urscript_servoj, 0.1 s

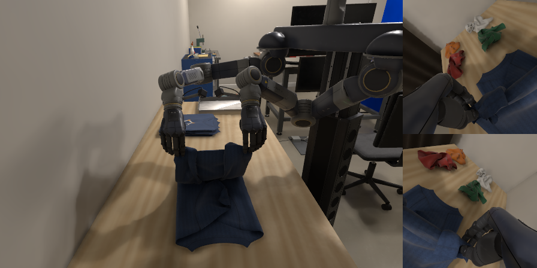R joints 37 83 -83 72 99 -62 -32, 583 -115 201, 0 0 -100, 47 89 0, 3, tips 15 33 125, 21 51 126, 4 50 126, -13 47 122, -27 49 109. L joints -89 56 55 93 -88 -105 59, 392 -8 200, 0 0 -100, -55 -83 0, 1, tips 15 -36 125, 20 -53 126, 3 -51 126, -12 -47 122, -27 -49 109. Torso joints 623. Base. Camera 872 494 570, -47 -78 -42, -84 53 -3
servoj([0.6454, 1.4403, -1.4434, 1.2577, 1.7340, -1.0847, -0.5585]) # right
rq_move(247) # right
set_thumb([0.015, 0.033, 0.125]) # right
set_index([0.021, 0.051, 0.126]) # right
set_middle([0.004, 0.050, 0.126]) # right
set_ring([-0.013, 0.047, 0.122]) # right
set_little([-0.027, 0.049, 0.109]) # right
servoj([-1.5450, 0.9713, 0.9567, 1.6287, -1.5421, -1.8335, 1.0302]) # left
rq_move(253) # left
set_thumb([0.015, -0.036, 0.125]) # left
set_index([0.020, -0.053, 0.126]) # left
set_middle([0.003, -0.051, 0.126]) # left
set_ring([-0.012, -0.047, 0.122]) # left
set_little([-0.027, -0.049, 0.109]) # left
set_torso([0.623])
set_base([0.000, 0.000, 0.0000])

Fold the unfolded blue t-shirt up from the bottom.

servoj([0.6471, 1.4405, -1.4432, 1.2608, 1.7338, -1.0846, -0.5578]) # right
rq_move(255) # right
set_thumb([0.016, 0.046, 0.121]) # right
set_index([0.021, 0.044, 0.123]) # right
set_middle([0.004, 0.045, 0.124]) # right
set_ring([-0.013, 0.046, 0.122]) # right
set_little([-0.028, 0.050, 0.109]) # right
servoj([-1.5463, 0.9713, 0.9563, 1.6294, -1.5429, -1.8344, 1.0310]) # left
rq_move(254) # left
set_thumb([0.016, -0.051, 0.121]) # left
set_index([0.020, -0.046, 0.123]) # left
set_middle([0.004, -0.045, 0.124]) # left
set_little([-0.028, -0.049, 0.109]) # left
